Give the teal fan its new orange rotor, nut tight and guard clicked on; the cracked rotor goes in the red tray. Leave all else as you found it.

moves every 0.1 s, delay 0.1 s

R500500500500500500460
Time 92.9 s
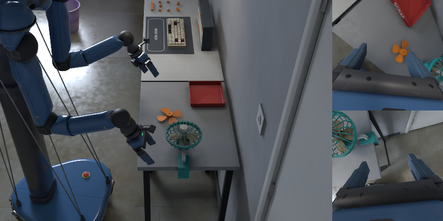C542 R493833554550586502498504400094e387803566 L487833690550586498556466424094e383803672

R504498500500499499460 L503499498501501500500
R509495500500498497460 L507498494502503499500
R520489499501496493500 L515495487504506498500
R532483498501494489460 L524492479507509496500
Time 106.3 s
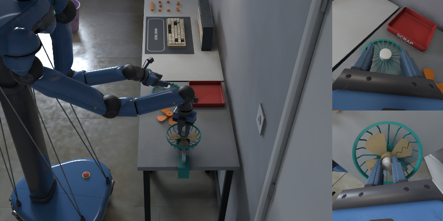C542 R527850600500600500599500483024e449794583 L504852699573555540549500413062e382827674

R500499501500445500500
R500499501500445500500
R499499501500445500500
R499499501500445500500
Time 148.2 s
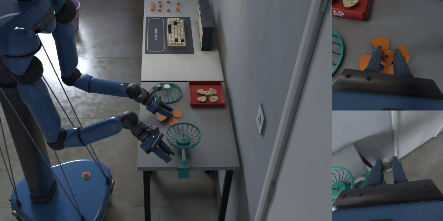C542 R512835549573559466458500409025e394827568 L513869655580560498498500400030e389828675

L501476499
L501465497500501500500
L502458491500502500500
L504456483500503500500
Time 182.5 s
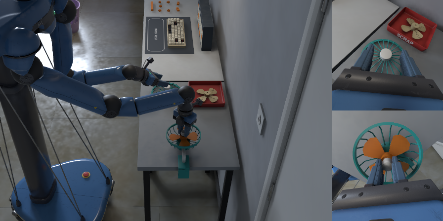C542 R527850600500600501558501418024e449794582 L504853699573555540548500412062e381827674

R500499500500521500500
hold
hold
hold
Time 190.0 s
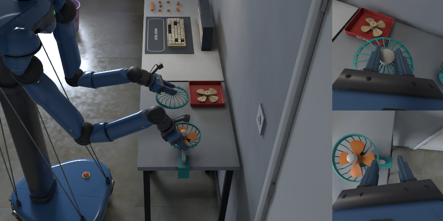C542 R527836564562577515525498403045e416820563 L518839658583555512515500401034e396828673

R498495461506506480500 L510485448500511500500
R498496469505505484500 L510485448499510500500
R499498480503503489500 L509485449500510500500
R500498490501501494500 L508485449500509500500
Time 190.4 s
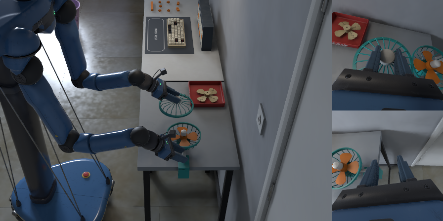C542 R526835551579560515518500402045e405824561 L522833638584555501501500400034e406827668

R500499496 L509485449499509500500
L509486449499510500500
L509489448500510500500
L508497452500509500500
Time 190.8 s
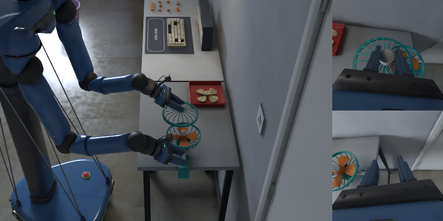C542 R526834549581557515518500402045e405824560 L527826612583555488485500401034e416824659

L506507461500507500500
L503513474500505499500
L501514488
L500511497499501500500
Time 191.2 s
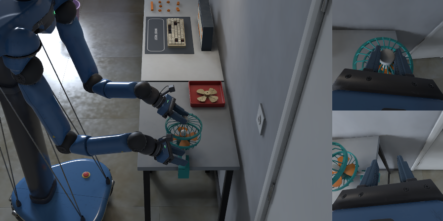C542 R526835549581557515518500402045e405824560 L529831599582555481478500403034e419822655

hold
hold
hold
hold
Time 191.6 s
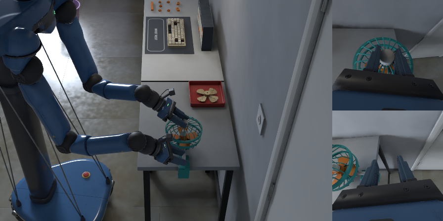C542 R526835549581557515518500402045e405824560 L529832599582555481477499403034e419822656

hold
L500505500
L500511499501500500500
L500514499
L500515499
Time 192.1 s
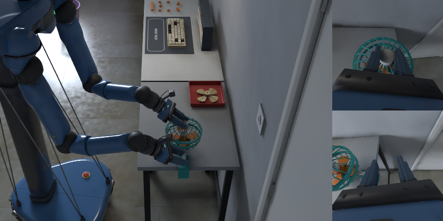C542 R526834549581557515518500402045e405824560 L529836599581555481477500403034e418822656

L500513500
L499512500
L500510500
L500514500
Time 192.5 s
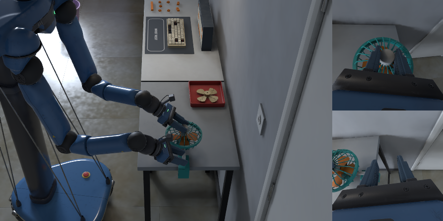C542 R526834549581557515518500402045e405824560 L529840599582554481478500403034e418823656

L500519500
L500522500
hold
L500523500
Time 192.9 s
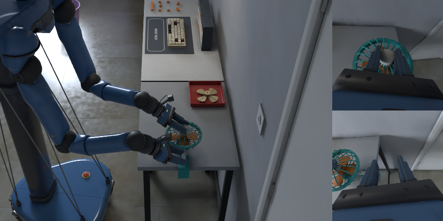C542 R525834549581557515518500402045e405824561 L529840599584551481478500402034e417823656

hold
L500522500
L500521500
L500516500
L500510500
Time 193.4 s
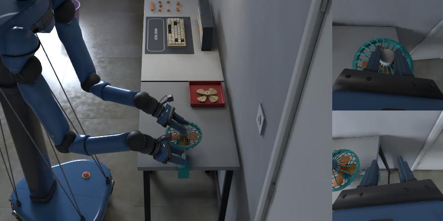C542 R525834549581557515518500402045e405824560 L529840599584551481478500402034e417823657

L500504499
L500499499
L500498499
hold
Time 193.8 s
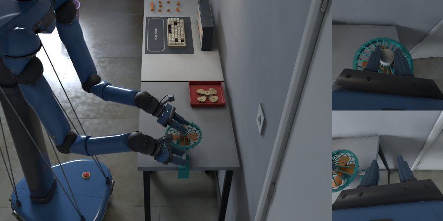C542 R526835549581557515518500402045e405824560 L529840599582554482478500402034e418823656

hold
hold
L500498499500500500521
hold
hold
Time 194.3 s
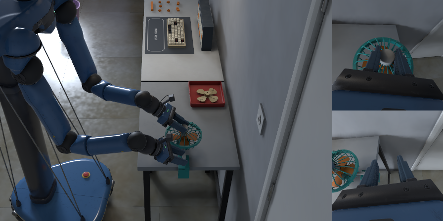C542 R526834549581557515518500402045e405824560 L529840599582555482478500402034e418823656

hold
hold
hold
L499500501500500501539
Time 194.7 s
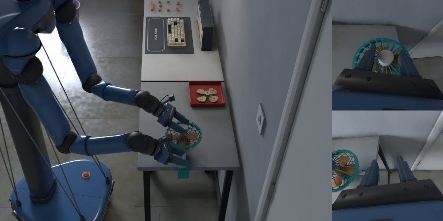C542 R526834549581557515518500402045e405824560 L529840599582555482478500402062e418823656

L499495501
L497489501
L490483502
L482478504
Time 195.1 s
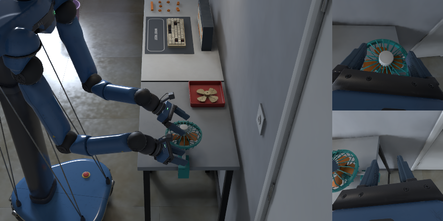C542 R526835549581557515518500402045e405824560 L526834600581555481478500402094e417823656

L473473507
L467472508
L469475507
L474479506
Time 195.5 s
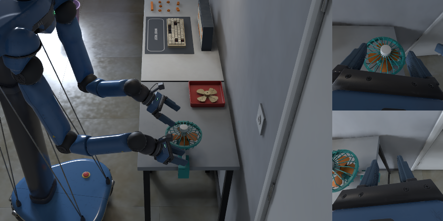C542 R526834549581557515518500402045e405824560 L513822603581555481478500403094e411825659

L482486504
L489492503
L495496501
hold
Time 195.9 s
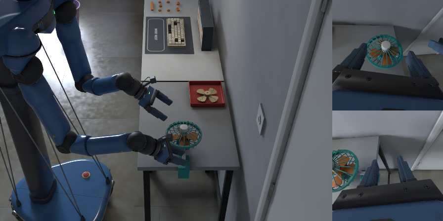C542 R526834549581557515518500402045e405824560 L509819604581555481478500402094e408826661

hold
hold
hold
hold
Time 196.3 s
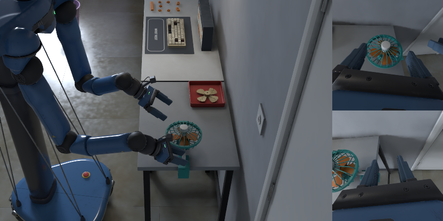C542 R526834549581557515518500402045e405824560 L509819604581555482478500402094e409826660

hold
hold
hold
hold
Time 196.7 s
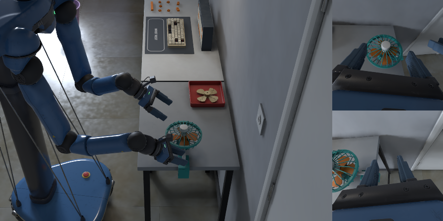C542 R526834549581557515518500402045e405824560 L509819604581555482478500402094e409826660

done
